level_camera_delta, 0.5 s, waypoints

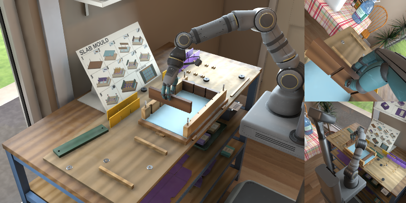R 65 714 1092, 0 100 0, -57 0 -82, 10, tips 12 27 105, 18 50 106, 3 50 106. Base. Camera 879, 0 56 83, 100 1 0

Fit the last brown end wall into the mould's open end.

R500526498500500500490t500508498i499495498m500497499 B500499500
